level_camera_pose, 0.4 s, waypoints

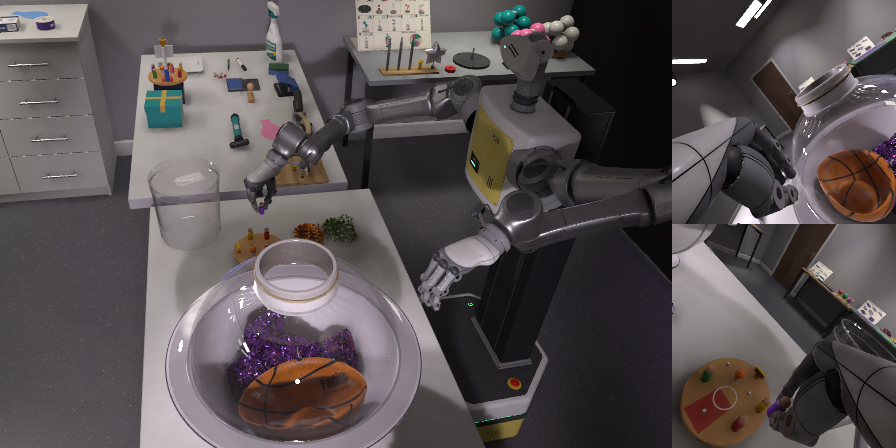R -173 1089 1448, -2 100 -2, -83 -3 -55, 3, tips 16 36 134, 17 61 135, 7 48 68, -11 47 60. L 225 807 810, -35 91 -23, 76 42 49, 8, tips 17 -38 134, 25 -62 136, 7 -63 135, -12 -64 131. Base. Camera 1204, 3 62 78, 100 -5 0
R457772612498600498417497445003t500500500i500500500m500500500r500500500 L556702452465591477576542549008t500500500i500500500m500500500r500500500 B500500500

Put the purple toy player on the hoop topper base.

R455774588497600497424496436000t503525490i505476490r500499500 L556702452465591477576542549009t500501500i500499500m500499500
